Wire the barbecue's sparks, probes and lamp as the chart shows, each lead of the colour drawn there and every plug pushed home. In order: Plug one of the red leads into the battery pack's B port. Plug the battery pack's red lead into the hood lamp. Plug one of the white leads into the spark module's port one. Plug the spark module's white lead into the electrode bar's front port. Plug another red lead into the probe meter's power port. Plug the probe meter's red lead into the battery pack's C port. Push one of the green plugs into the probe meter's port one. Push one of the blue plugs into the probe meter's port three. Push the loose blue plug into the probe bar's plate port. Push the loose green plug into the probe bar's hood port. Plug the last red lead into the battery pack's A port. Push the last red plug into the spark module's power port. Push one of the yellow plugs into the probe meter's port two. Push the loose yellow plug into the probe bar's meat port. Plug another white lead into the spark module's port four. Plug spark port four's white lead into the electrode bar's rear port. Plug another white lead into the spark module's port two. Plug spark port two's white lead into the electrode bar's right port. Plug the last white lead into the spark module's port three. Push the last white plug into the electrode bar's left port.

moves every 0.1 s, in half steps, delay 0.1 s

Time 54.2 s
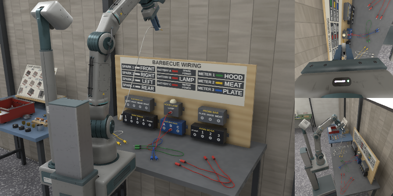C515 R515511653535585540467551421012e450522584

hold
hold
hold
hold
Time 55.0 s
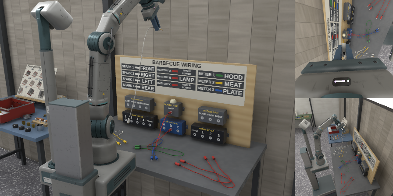C515 R515511653535585540467551421012e450522584

hold
hold
hold
hold
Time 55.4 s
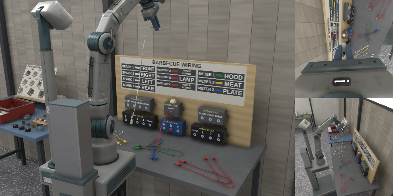C515 R515511653535585540467551421012e450522584

hold
hold
hold
hold
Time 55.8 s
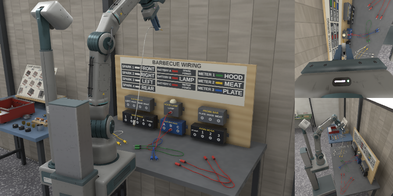C515 R515511653535585540467551421012e450522584

hold
hold
hold
hold
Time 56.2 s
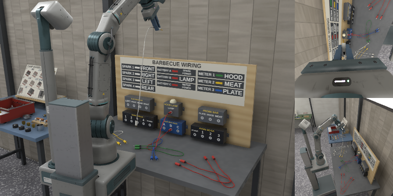C515 R515511653535585540467551421012e450522584

hold
hold
hold
hold
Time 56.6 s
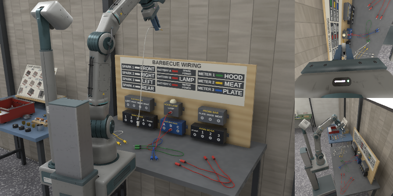C515 R515511653535585540467551421012e450522584

hold
hold
hold
hold
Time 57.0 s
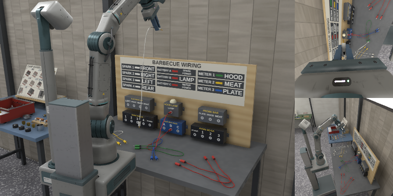C515 R515511653535585540467551421012e450522584

hold
hold
hold
hold
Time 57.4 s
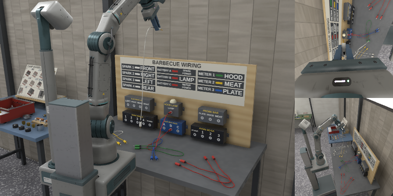C515 R515511653535585540467551421012e450522584

hold
hold
hold
hold
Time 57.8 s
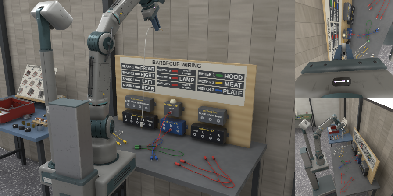C515 R515511653535585540467551421012e450522584

hold
hold
hold
hold
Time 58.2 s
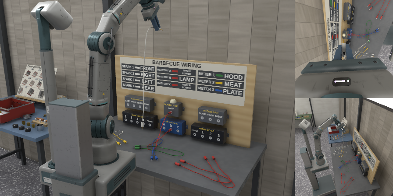C515 R515511653535585540467551421012e450522584

hold
hold
hold
hold
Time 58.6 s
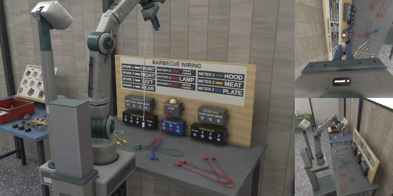C515 R515511653535585540467551421012e450522584

hold
hold
hold
hold
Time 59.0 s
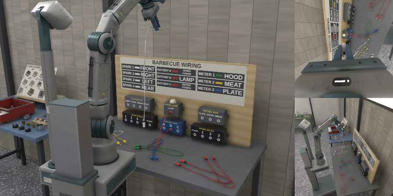C515 R515511653535585540467551421012e450522584

hold
hold
hold
hold
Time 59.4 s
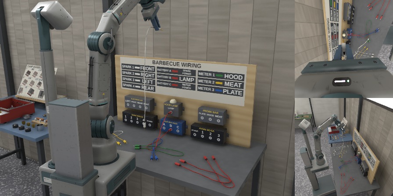C515 R515511653535585540467551421012e450522584

hold
hold
hold
hold
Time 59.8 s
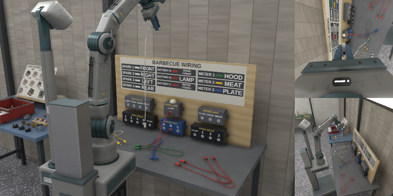C515 R515511653535585540467551421012e450522584

hold
hold
hold
hold
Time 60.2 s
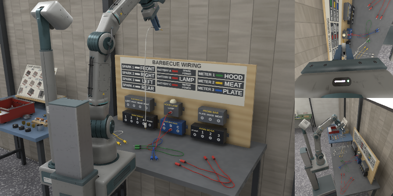C515 R515511653535585540467551421012e450522584

hold
hold
hold
hold
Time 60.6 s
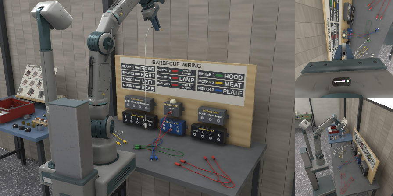C515 R515511653535585540467551421012e450522584

hold
hold
hold
hold
hold
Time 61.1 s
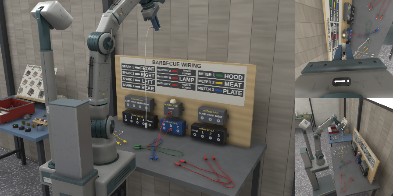C515 R515511653535585540467551421012e450522584

hold
hold
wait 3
R490504534502492496500
R481510567503484489500
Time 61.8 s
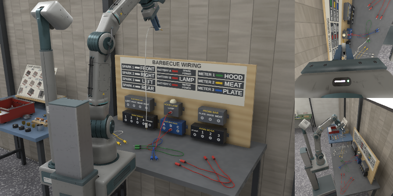C515 R515511654535584540467552421012e450522584

R475514584502476484500
R475514581501468480500
R478512579498462474500
R475512581495456472500
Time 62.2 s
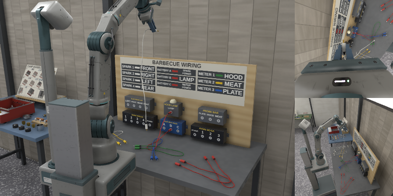C515 R510514671537580548490554417012e449522586

R475512581491450467500
R475512581491448464500
R478512581491448462500
R478512581490446460500
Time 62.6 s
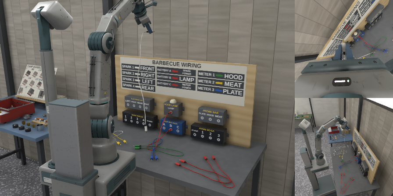C515 R504516688537574556534546418012e449523591

R476514580489448459500
R476512580491450459500
R476512580493454460500
R478514576494458464500
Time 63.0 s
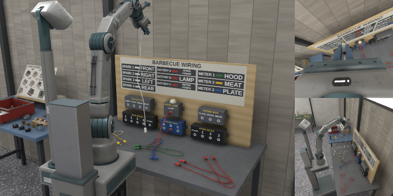C515 R500519706536568564573523435012e449524597

R484528548494468470500
R495546515492478477500
R496574498493486484500
R494604500493490493500
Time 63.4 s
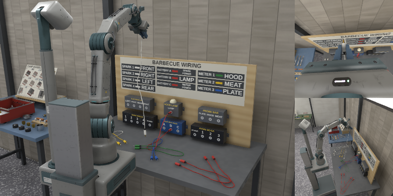C515 R497527714535564568588503452012e448524600

R484624509490496498500
R473628515487500504500
R461626520486502508500
R453632525480504511500
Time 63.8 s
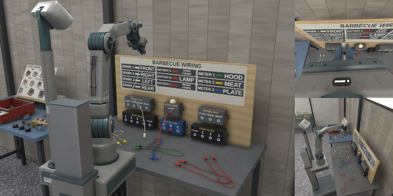C515 R493553717533569564589500454012e447523595

R435672539473504515500e485518575
R416710551467504517500e477530604
R422694546473504515500
R442648532483504511500
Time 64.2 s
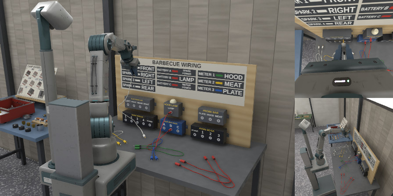C515 R478591726527584548588499452012e444527610

R454620524490502507500
R452618525493502504500
R451622530497504503500
R452620528
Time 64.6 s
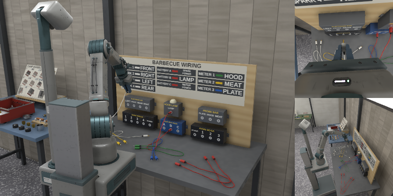C515 R467618732524588541587499450012e440534625

R454620527503502500500
R452620528504502499500
R452622528503504497500
R454620527504504496500
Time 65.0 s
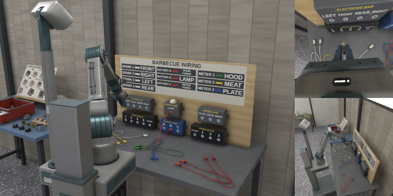C515 R457644738525587542585500448012e433544639

R455620528506502497500
R459616533506502497500
R482596548
R502574561504502499500
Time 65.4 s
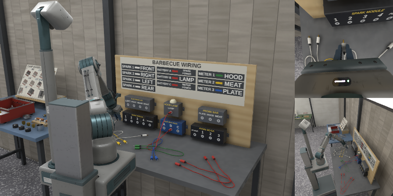C515 R448669745528585544585499447012e421560652

R518542557
R523518545
R519502529
R515500519
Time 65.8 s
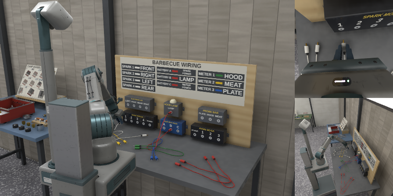C515 R451677756529585545584500446012e422573661

R508500512
R504500507
hold
hold
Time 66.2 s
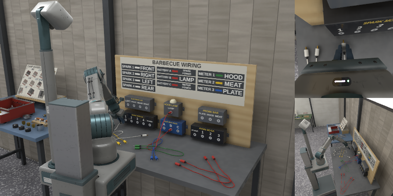C515 R453678759529585545584500446012e424575662

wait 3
R500496508496498501500
R502492517493498504500
R508492520
R509496519
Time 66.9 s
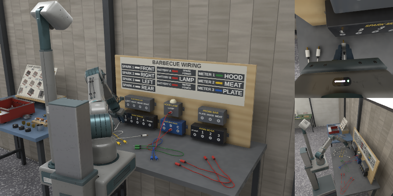C515 R453677760528586543585499447012e427576664

R511498517
R511500517
R512500516
R514500520
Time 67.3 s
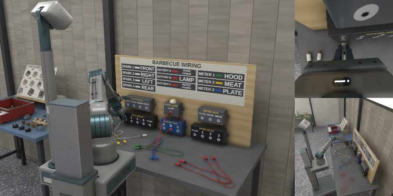C515 R455676764527587542585499447012e430579665

R515500525
R516500526
R513500523
R509498519
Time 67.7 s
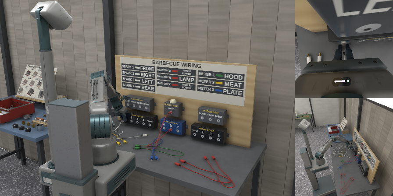C515 R456677766527588540584499446012e432581667

R508500512
R503500506
R504498504
R504498504
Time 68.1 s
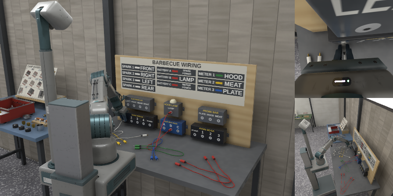C515 R456677766527587541585499447012e432581666

R503498506
hold
R500500500500500500500
hold
hold
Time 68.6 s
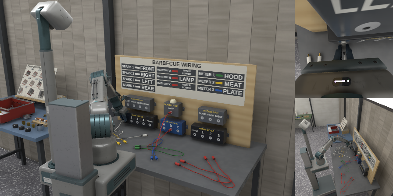C515 R456677766527587541585499447012e432580666

hold
R503500500500500500520
hold
hold
hold
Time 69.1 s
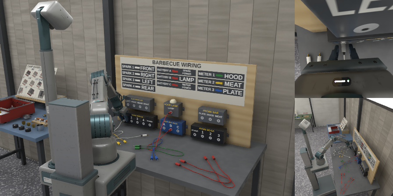C515 R457677766527587541585499447032e432580666

hold
R496484493501500499500
R491466484503502500500
R482456454501510499500
R476458421500520500500
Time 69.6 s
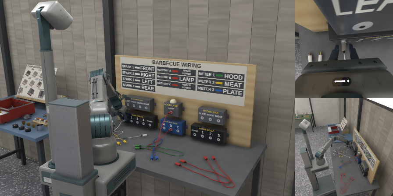C515 R455673764527587542584500446032e431577665

R484468392497532500500
R505480374497544500500
R539490375497548500500
R569492386499548501500
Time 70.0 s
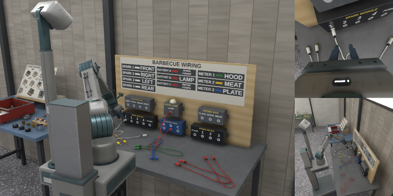C515 R453666744535587535571500429032e418564653

R594494398497548503500
R602496407497546503500
R599504418497540500500
R590512429497536500500
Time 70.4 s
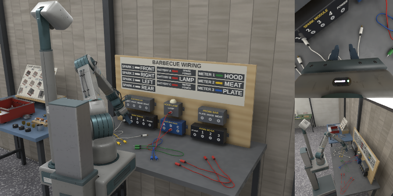C515 R470665722543588522543501410032e417557648

R568522453499526501500
R545530475500514500500
R524528491499506499500
R511522498
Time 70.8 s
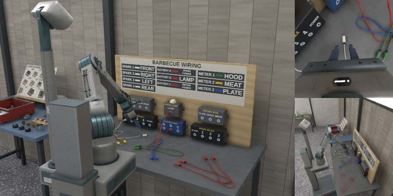C515 R485669711546588513525501403032e422558650

R506514500
R503508500
hold
hold
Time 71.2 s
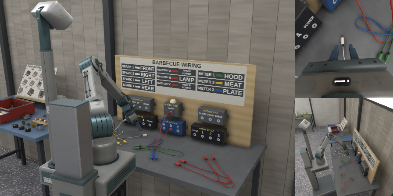C515 R487673711546588512524500403032e422560653

hold
R508516506
R519532512501498501500
R526546514
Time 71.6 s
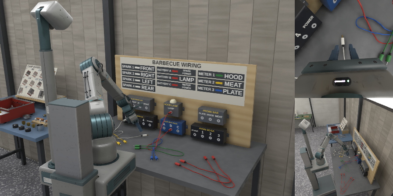C515 R488675712546588512525500403032e423561653

R527548511500498503500
R518540508
R513528505
R504518502
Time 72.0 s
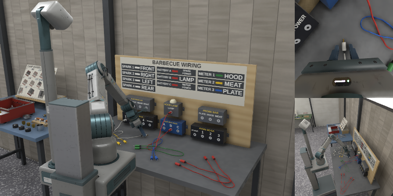C515 R493684714545588512526500403032e428568659

R504508502
R501504501
hold
hold
R501504501501500499468
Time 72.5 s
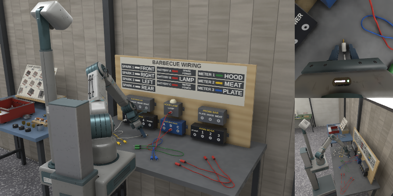C515 R493685714545589512526500403032e429569660

hold
hold
hold
hold
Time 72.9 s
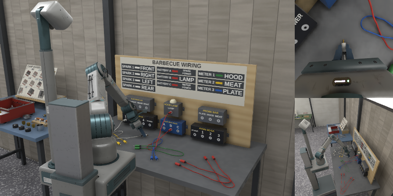C515 R493685714546588512526500403012e428569660

hold
R496482501
R489458502501496501500
R471426510500486500500
R454410524500474500500
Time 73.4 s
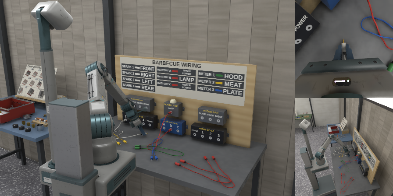C515 R492681714545588513527501404012e428566658

R431406546500456500500
R417412561499444501500
R410414568500438500500
R414418569500438500500
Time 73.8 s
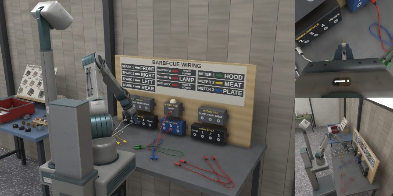C515 R479662723539588525554500416012e427553648

R437432579500446500500
R468450585501458501500
R498476576501474501500
R517496556
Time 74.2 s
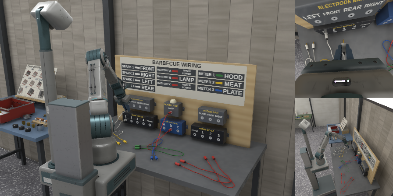C515 R465648739527588538582500442012e434548644

R519504535
R515504522
R508502512
R505500509
